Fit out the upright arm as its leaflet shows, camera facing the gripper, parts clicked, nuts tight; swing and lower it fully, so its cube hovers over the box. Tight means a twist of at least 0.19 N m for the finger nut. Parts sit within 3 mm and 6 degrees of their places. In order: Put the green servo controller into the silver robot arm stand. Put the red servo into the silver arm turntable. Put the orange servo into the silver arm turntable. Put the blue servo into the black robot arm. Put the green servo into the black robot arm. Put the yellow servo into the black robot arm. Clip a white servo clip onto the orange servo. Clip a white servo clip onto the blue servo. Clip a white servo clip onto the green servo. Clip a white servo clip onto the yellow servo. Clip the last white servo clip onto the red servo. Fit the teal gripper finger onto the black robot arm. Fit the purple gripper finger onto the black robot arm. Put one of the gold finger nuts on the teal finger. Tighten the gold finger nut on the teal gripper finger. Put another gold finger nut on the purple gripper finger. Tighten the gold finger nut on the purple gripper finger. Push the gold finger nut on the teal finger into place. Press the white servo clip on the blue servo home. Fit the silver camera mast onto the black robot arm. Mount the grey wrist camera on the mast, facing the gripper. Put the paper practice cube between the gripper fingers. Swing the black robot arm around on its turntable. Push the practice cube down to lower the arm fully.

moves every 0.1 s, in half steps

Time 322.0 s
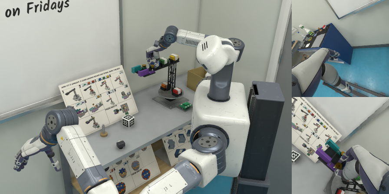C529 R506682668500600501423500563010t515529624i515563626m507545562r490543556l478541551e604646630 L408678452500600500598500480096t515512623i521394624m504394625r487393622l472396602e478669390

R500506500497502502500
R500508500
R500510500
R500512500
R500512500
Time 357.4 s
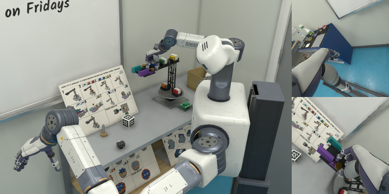C529 R506687668500600499423501564009t501529625i530562626m507545569r490541562l478540556e604645630 L408678452500600500598500480096t515512623i521394624m504394625r487393622l472396602e478669390

Rt502510499i499490498
Rt509513499i494488497
Rt510512499i493488497
Rt510508499i494491497
Rt511508499
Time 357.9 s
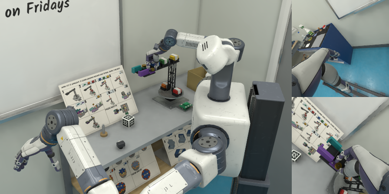C529 R506687668500600499423501564002t503534625i527558626m507545569r490541562l478540556e604645630 L408678452500600500598500480096t515512623i521394624m504394625r487393622l472396602e478669390

Rt511508498i494491496
R500502500t512508498
Rt512509497i494491496
Rt513511497i495490496
Rt512512496i495489496
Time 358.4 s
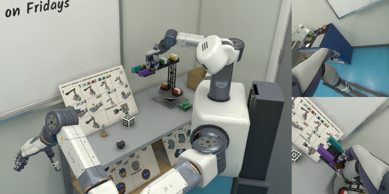C529 R506687668500600499423501564008t510530625i520562626m507545569r490541562l478540556e604645630 L408678452500600500598500480096t515512623i521394624m504394625r487393622l472396602e478669390

Ri496488496
hold
Rt503498500i498502500
Rt501495500i499505500
Rt499496500i501505500
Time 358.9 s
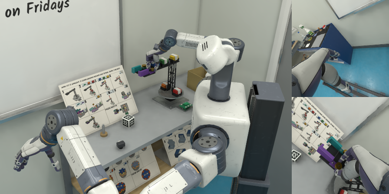C529 R506687668500600499423501564014t516527625i515566626m507545569r490541562l478540556e604645630 L408678452500600500598500480096t515512623i521394624m504394625r487393622l472396602e478669390

Rt493498500i506502500
Rt488502500i512498500
Rt486506500i514494500
Rt490508499i509493499
Rt498509500i502491499
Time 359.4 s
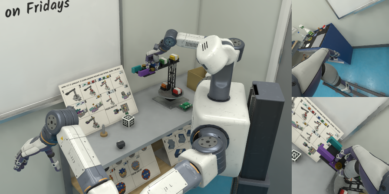C529 R506687668500600499423501564007t500531625i530561626m507545569r490541562l478540556e604645630 L408678452500600500598500480096t515512623i521394624m504394625r487393622l472396602e478669390

Rt506512499i495488498
Rt510513499i493487497
Rt511508499i494491497
hold
Rt511508498
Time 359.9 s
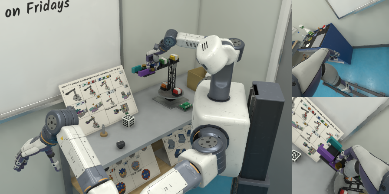C529 R506687668500600499423501564003t504534625i526558626m507545569r490541562l478540556e604645630 L408678452500600500598500480096t515512623i521394624m504394625r487393622l472396602e478669390

Rt511508498i495491496
Rt512509497
Ri494491496
Rt512511497i495490496
Ri495489496
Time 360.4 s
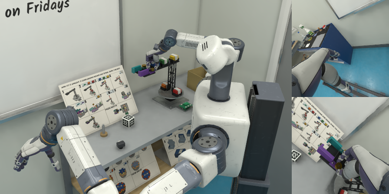C529 R506687668500600499423501564008t510530625i520562626m507545569r490541562l478540556e604645630 L408678452500600500598500480096t515512623i521394624m504394625r487393622l472396602e478669390

hold
Rt502499500i498501500
Rt500496499i500504499
Rt499496499i501505499
Rt496498500i504502500
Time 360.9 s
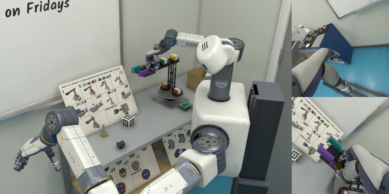C529 R506687668500600499423501564015t512526624i518566625m507545569r490541562l478540556e604645630 L408678452500600500598500480096t515512623i521394624m504394625r487393622l472396602e478669390

Rt492501500i509499500
Rt489505500i511495500
Rt490506500i510494500
Rt496508500i504493500
Rt504510499i497490498
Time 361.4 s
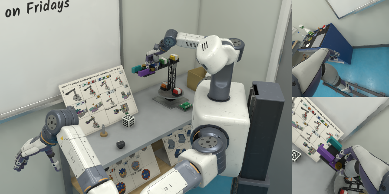C529 R506687668500600499423501564005t501533625i531560626m507545569r490541562l478540556e604645630 L408678452500600500598500480096t515512623i521394624m504394625r487393622l472396602e478669390

Rt509513499i493487497
Rt511508499
hold
Ri496492497
hold
